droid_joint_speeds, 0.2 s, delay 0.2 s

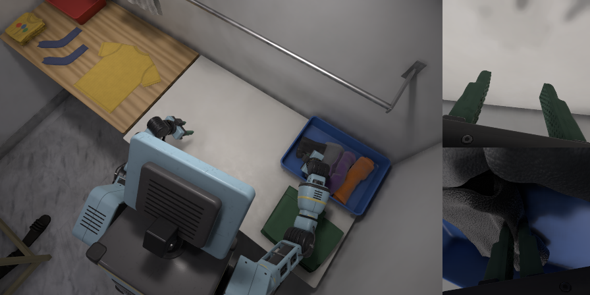R joints 67 25 -30 60 45 -63 -76, 698 -303 35, 50 19 -84, -86 13 -49, 8. L joints 40 29 -5 116 39 -93 -2, 529 289 134, 52 -22 -82, 40 92 0, 56. Torso joints 448. Base. Camera 169 -156 1267, 29 20 -94, 47 -88 -5

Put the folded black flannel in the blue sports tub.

[0.19, -0.05, -0.04, -0.18, 0.12, -0.42, 0.01, 0.94, 0.00, 0.00, 0.00, 0.00, 0.00, 0.00, 0.00, 0.49, 0.000, 0.000, 0.000, 0.00]
